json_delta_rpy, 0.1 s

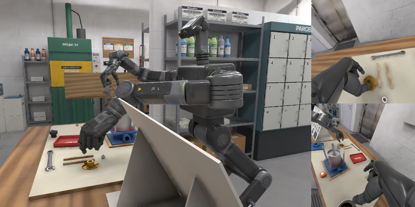R 437 -252 232, -17 30 -94, 86 50 0, 57, tips 15 -2 124, 15 96 125, 6 44 74, -10 40 66, -21 40 59. L 599 243 76, 14 -26 -96, -91 -41 -2, 17, tips 15 -24 124, 15 -69 125, 6 -44 75, -10 -40 66, -21 -39 60. Base. Camera 647 971 343, -35 -92 -16, -93 36 1

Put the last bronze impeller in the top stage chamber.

{"left": {"position": {"x": 0.4, "y": -0.1, "z": -2.0}}}
